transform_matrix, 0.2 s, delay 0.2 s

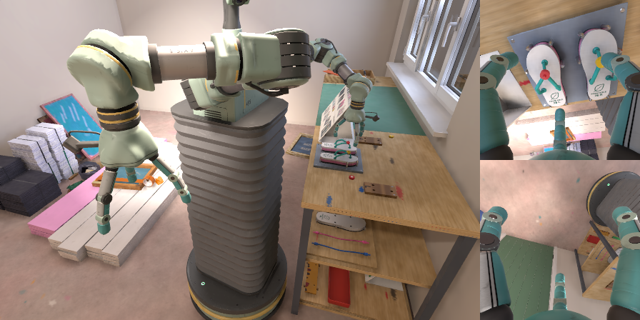R 164 -587 391, 0 0 -100, 0 100 0, 142, tips 0 -82 147, 71 41 147, -71 41 147. L 404 438 113, -1 0 -100, 47 -88 0, 120, tips 0 67 147, 59 -34 147, -59 -34 147. Base. Camera 524 -843 709, -43 74 -52, 87 48 -3
right matrix: -1.000 0.000 -0.002 0.164 0.000 1.000 0.000 -0.587 0.002 0.000 -1.000 0.391; gripper: 0.142; thumb: 0.000 -0.082 0.147; index: 0.071 0.041 0.147; middle: -0.071 0.041 0.147
left matrix: 0.884 0.467 -0.006 0.404 0.467 -0.884 -0.001 0.438 -0.006 -0.001 -1.000 0.113; gripper: 0.120; thumb: 0.000 0.067 0.147; index: 0.059 -0.034 0.147; middle: -0.059 -0.034 0.147
base: 0.000 0.000 0.000

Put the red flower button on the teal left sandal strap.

right matrix: -1.000 0.000 -0.002 0.165 0.000 1.000 0.001 -0.588 0.002 0.001 -1.000 0.391
left matrix: 0.950 0.312 0.000 0.437 0.312 -0.950 -0.007 0.333 -0.003 0.007 -1.000 0.108; gripper: 0.090; thumb: 0.000 0.057 0.146; index: 0.043 -0.025 0.147; middle: -0.042 -0.025 0.146
